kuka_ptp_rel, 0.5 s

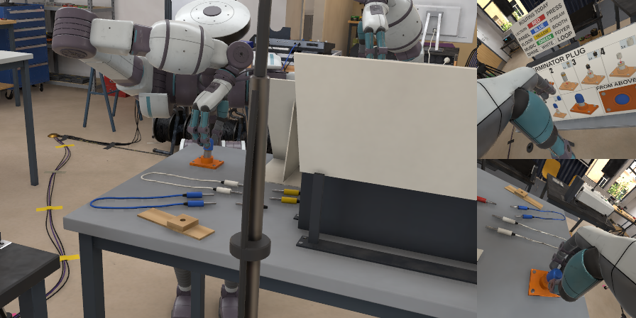R joints 158 21 -93 129 -88 114 -35, 560 14 71, 5 -3 -100, 73 -68 6, 17, tips 21 40 153, 34 77 154, 8 75 154. L joints 146 85 -48 120 98 -108 36, 500 449 287, 1 0 -100, -100 0 -1, 119, tips 22 14 152, 30 -130 154, 6 -130 154. Torso joints 193. Base. Camera 2045 74 515, -95 2 -32, 0 100 3

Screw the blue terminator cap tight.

R: PTP_REL {A1 -0.56, A2 2.09, A3 0.77, A4 -1.00, A5 1.29, A6 -1.73, A7 -1.49}
R: GRIP(19.0)
R: SET_thumb({thumb_x -2.2, thumb_y -27.0, thumb_z 9.0})
R: SET_index({index_x 2.5, index_y 16.0, index_z 4.9})
R: SET_middle({middle_x 1.0, middle_y 14.9, middle_z 6.1})
L: PTP_REL {A1 -0.15, A2 0.20, A3 -0.10, A4 0.04, A5 -0.01, A6 0.24, A7 -0.13}
